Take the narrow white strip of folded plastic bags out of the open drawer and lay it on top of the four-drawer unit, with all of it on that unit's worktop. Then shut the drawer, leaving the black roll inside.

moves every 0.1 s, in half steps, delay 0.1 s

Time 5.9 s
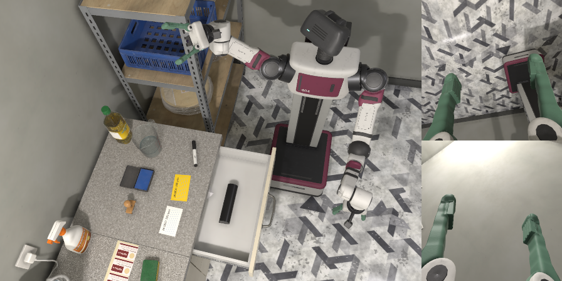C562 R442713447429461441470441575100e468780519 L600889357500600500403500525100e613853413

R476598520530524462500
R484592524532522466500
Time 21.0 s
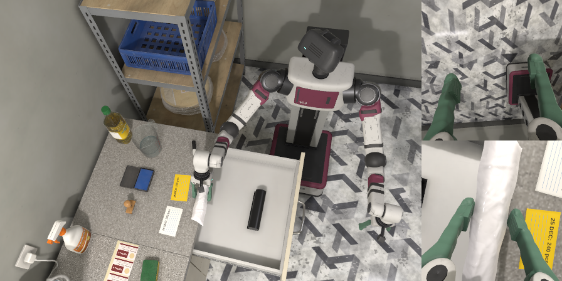C562 R443884380489589455403500524051e479864451 L632919349496600498400496506100e635875410

R447516513
R479526506
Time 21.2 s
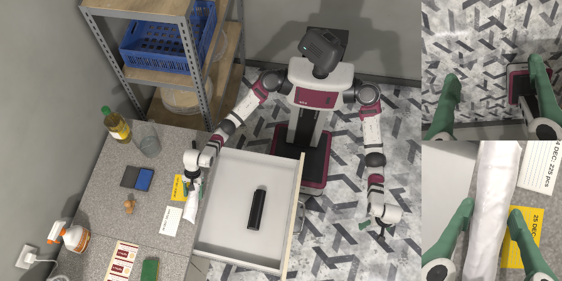C562 R433885382489588454403501524051e475858452 L632919349496600498400496506100e635875410

R494520502
R500506500
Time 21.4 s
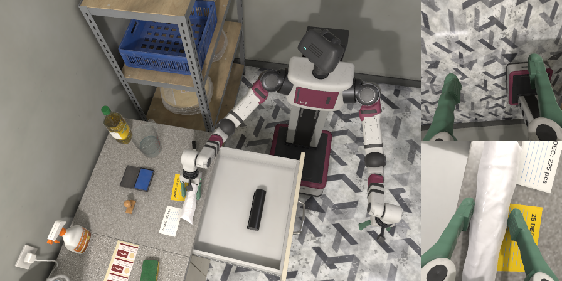C562 R433887382489588455403500524051e476859453 L632919349496600498400496506100e635875410

hold
hold
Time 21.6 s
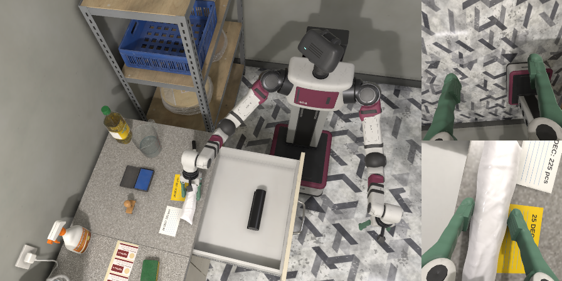C562 R433888382488588455403500524051e476860453 L632919349496600498400496506100e635875410

hold
hold
R502506499
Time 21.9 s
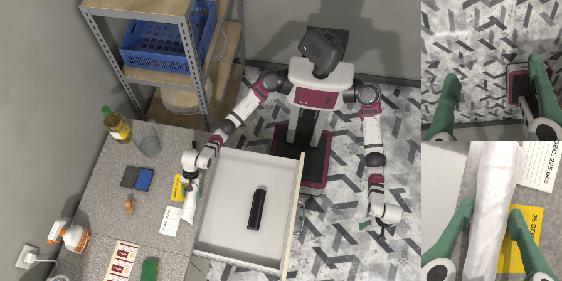C562 R433888382488588455403500524051e476860453 L632919349496600498400496506100e635875410

R502514499
R501518502
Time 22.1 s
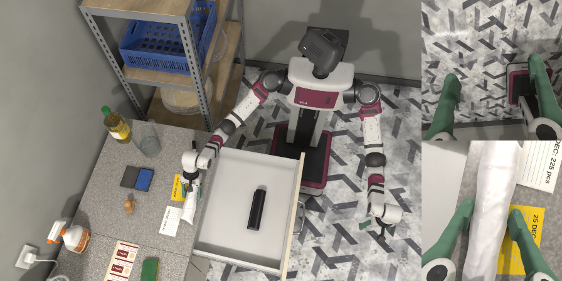C562 R433889382488588455403500524051e476860453 L632919349496600498400496506100e635875410

R499516503
hold
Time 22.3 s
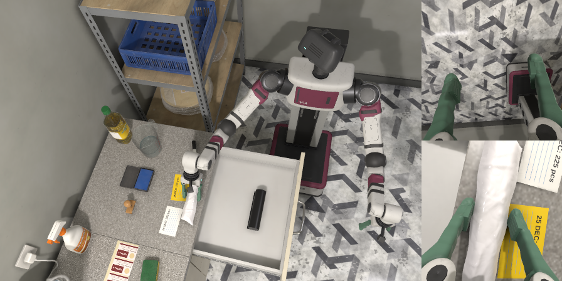C562 R433891382488588455403500524051e476861453 L632919349496600498400496506100e635875410

hold
R502500499
hold
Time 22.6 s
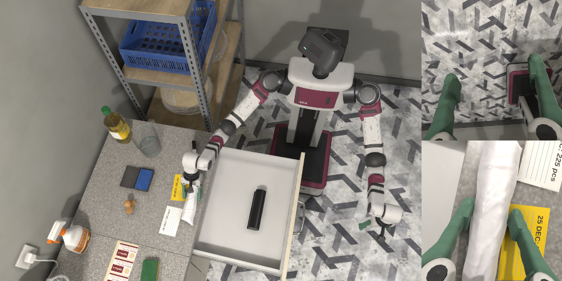C562 R433892382488588455403500524051e476862453 L632919349496600498400496506100e635875410

R500500500500500500532
hold
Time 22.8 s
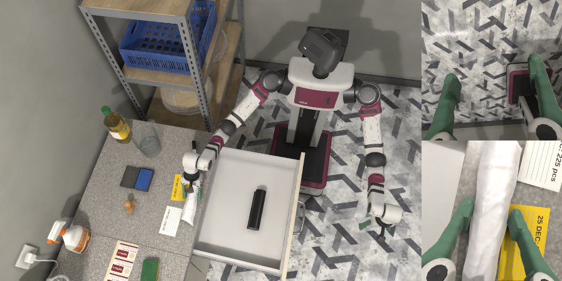C562 R433892382488588455403499524051e476862453 L632919349496600498400496506100e635875410

hold
hold
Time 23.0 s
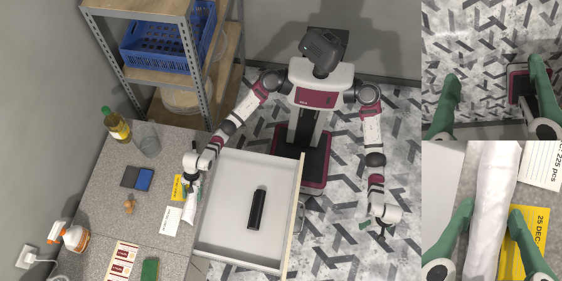C562 R433892382488588455403499524053e476862453 L632919349496600498400496506100e635875410

hold
hold
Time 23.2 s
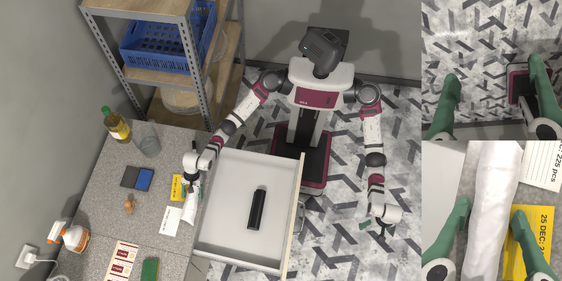C562 R433892382488588455403499524067e476862453 L632919349496600498400496506100e635875410

hold
hold
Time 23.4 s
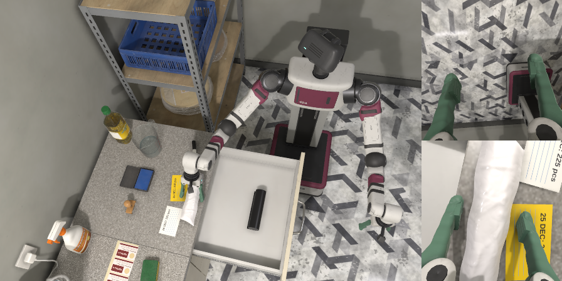C562 R433892382488588455403499524084e476862453 L632919349496600498400496506100e635875410

R501496502
R501478502
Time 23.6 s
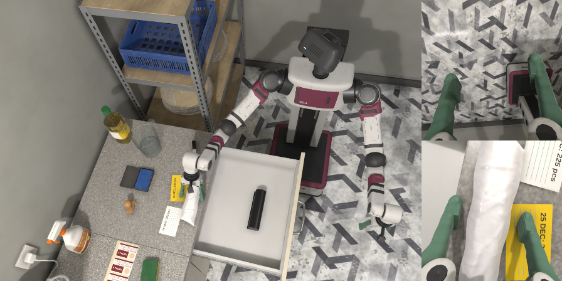C562 R433892382488588455403499524084e476862453 L632919349496600498400496506100e635875410

R506456498499500498500
R528442489500498494500
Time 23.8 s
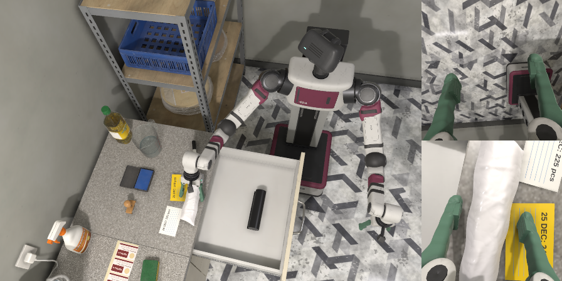C562 R433890382488588455403499524084e476861453 L632919349496600498400496506100e635875410

R555442480502498488500
R581456472502496482500
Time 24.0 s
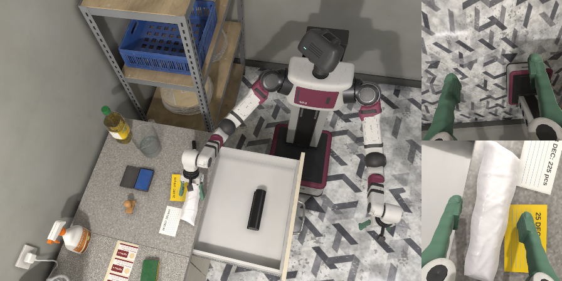C562 R435884381490588454403502524084e476858452 L632919349496600498400496506100e635875410

R599472467502494478500
R604482465502494478500
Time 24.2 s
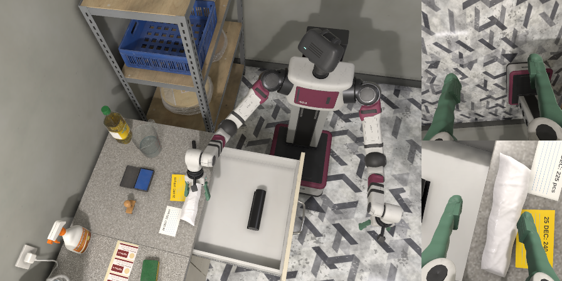C562 R444879378496589455403507523084e478856449 L632919349496600498400496506100e635875410

R605486467502496478500
R607488471504496477500
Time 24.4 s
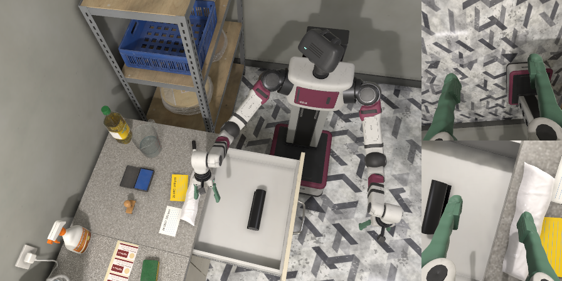C562 R455876374504589455403515521084e481856446 L632919349496600498400496506100e635875410

R609490472504494477500
R609494472504494477500
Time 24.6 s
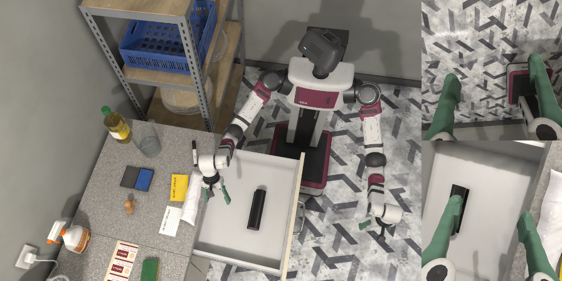C562 R467875371512589456405523520084e485857443 L632919349496600498400496506100e635875410

R608496474504494477500
R609498476504494477500
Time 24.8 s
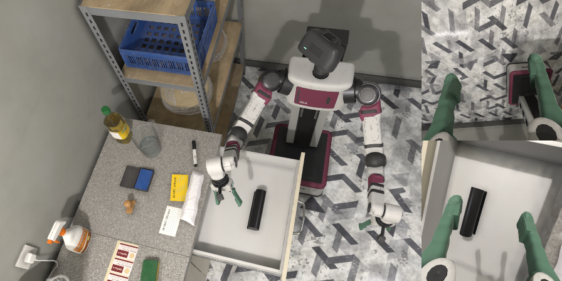C562 R479874368521588458407531519084e489857440 L632919349496600498400496506100e635875410

R610502480504494477500
R609506482504494477500
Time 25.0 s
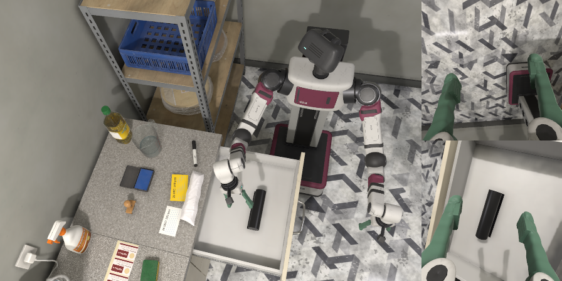C562 R491874365529587460409538517084e494858437 L632919349496600498400496506100e635875410

R608508485505494479500
R608510485506494478500
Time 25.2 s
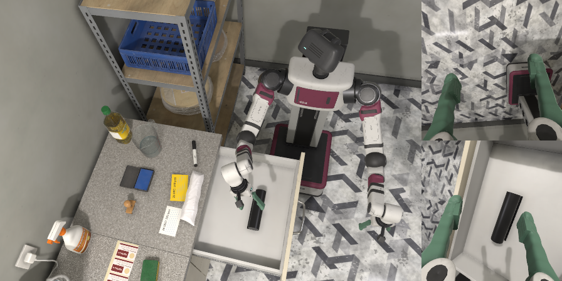C562 R504875363537585462413546516084e499860435 L632919349496600498400496506100e635875410

R609512487506494478500
R610516489506494478500
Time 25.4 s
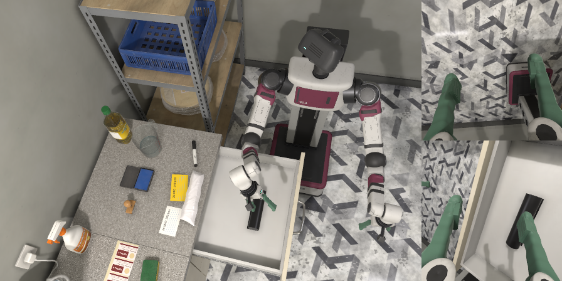C562 R516876361545582465416552515084e504861433 L632919349496600498400496506100e635875410

R607518492506494478500
R605520495505494481500
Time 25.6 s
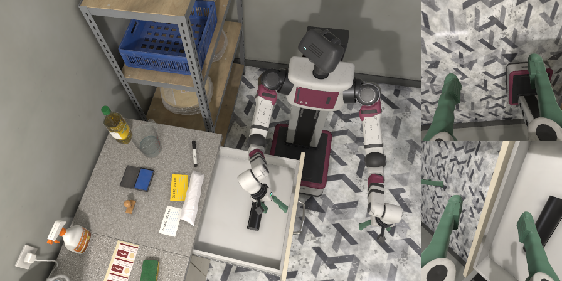C562 R528878360552579468420558515084e510862432 L632919349496600498400496506100e635875410

R606524497505494481500
R607528498507494480500
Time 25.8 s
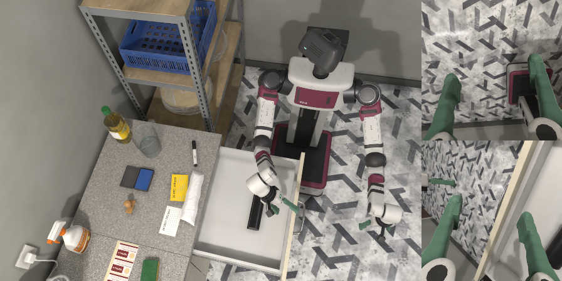C562 R540880359559576471425564515084e516864431 L632919349496600498400496506100e635875410

R606530501507492480500
R600536501508494482500
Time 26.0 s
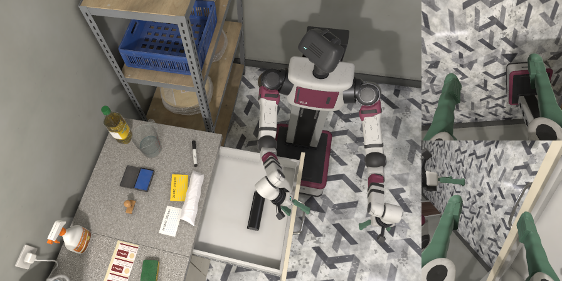C562 R552883359565572475429569515084e522865431 L632919349496600498400496506100e635875410

R591544502507494484500
R557564503504496490500
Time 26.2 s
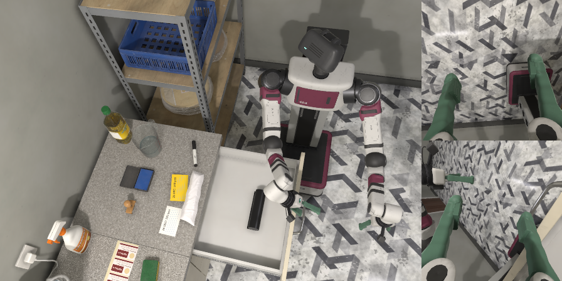C562 R563887359570568479434574515084e527866431 L632919349496600498400496506100e635875410

R520578501
R498570501
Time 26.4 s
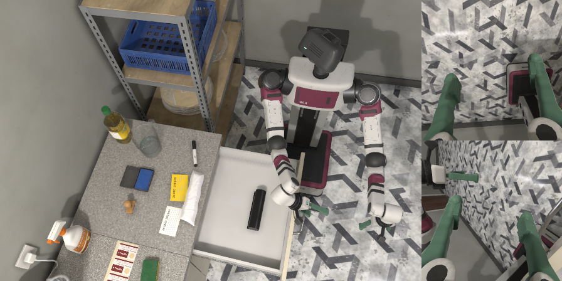C562 R571894360574565482437576516084e531866431 L633919349496600498400496506100e635875410

R496552500
R497526499
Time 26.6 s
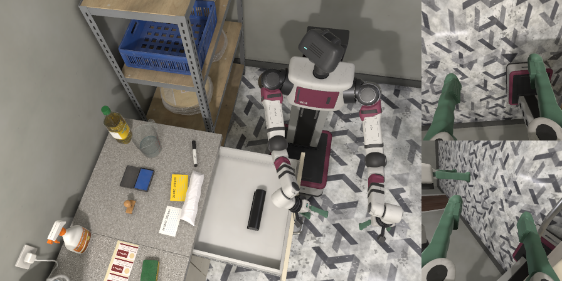C562 R571902360574565482437576516084e532868432 L632919349496600498400496506100e635875410

hold
hold
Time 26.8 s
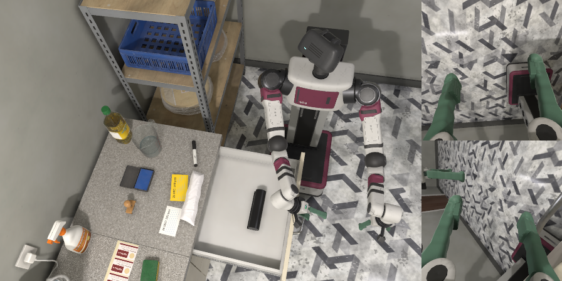C562 R571906360574565482437576516084e532867432 L632919349496600498400496506100e635875410

hold
R483500505
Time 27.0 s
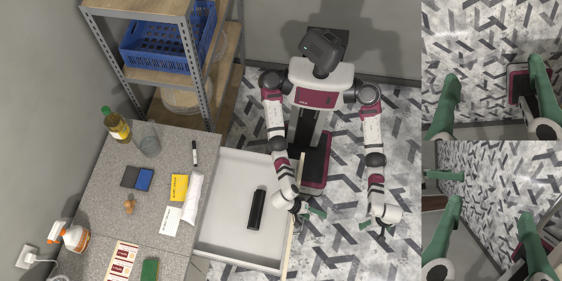C562 R571906360574565481437576516084e532867432 L632919349496600498400496506100e635875410

R467500509
R455500511
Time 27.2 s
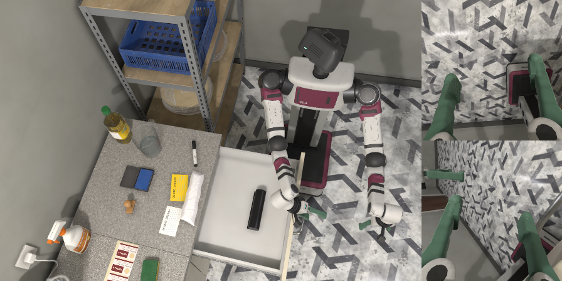C562 R568906360574565481437576516084e530870433 L633919349496600498400496506100e635875410

R448500514501500504500
R424506520504500509500
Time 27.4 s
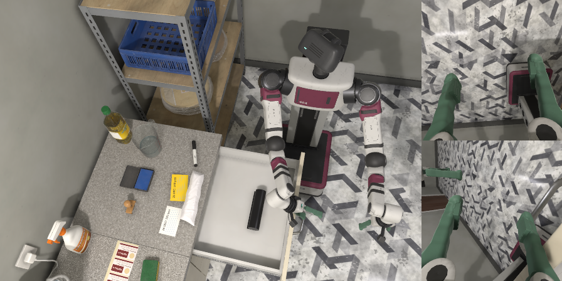C562 R566905361574564481437576515083e529871433 L633919349496600498400496506100e635875410

R408506524504500509500
R394508525503500514500
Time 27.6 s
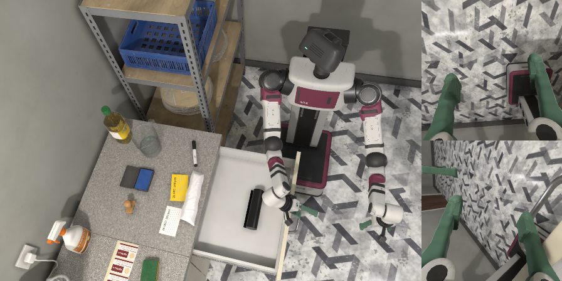C562 R559905363572567482435574516083e525873434 L633919349496600498400496505100e635875410

R394510525505500517500
R398510525506500519500
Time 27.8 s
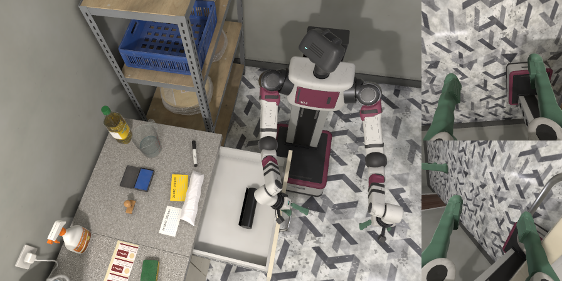C562 R549906365568571483431571517083e520875436 L633919349496600498400496506100e635875410

R402510524506498521500
R402512524506498526500
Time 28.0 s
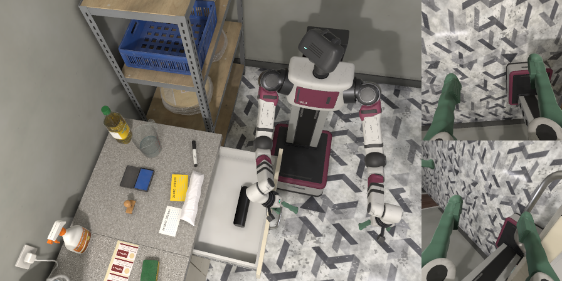C562 R535907369561577484425563519083e513875437 L632919349496600498400496506100e634875410

R402514524507500529500
R404516523508500531500
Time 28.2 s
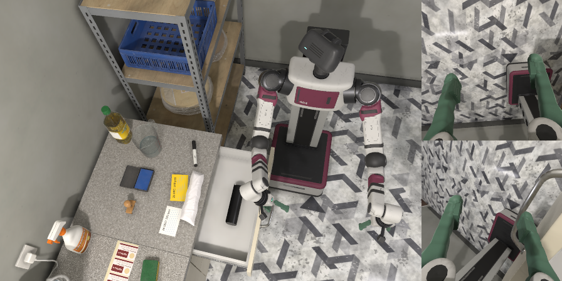C562 R527908371555582486420557520083e511874438 L632919349496600498400496506100e635875410

R406514524508500531500
R410514523508500531500
